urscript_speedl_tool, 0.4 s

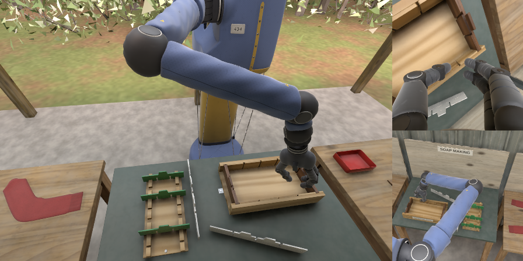R 406 644 376, 34 94 -9, 83 -34 -45, 28, tips 0 -26 176, 15 24 178, -15 25 178. Base. Camera 1605, 1 71 70, 100 -2 0

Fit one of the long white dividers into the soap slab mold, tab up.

speedl(in_tool([-0.122, -0.048, -0.029, -0.26, 0.09, 0.63]), a=5)
rq_move(208)
set_thumb([0.000, 0.000, 0.000])
set_index([0.000, 0.000, 0.000])
set_middle([0.000, 0.000, 0.000])
set_base([0.000, 0.000, 0.000])
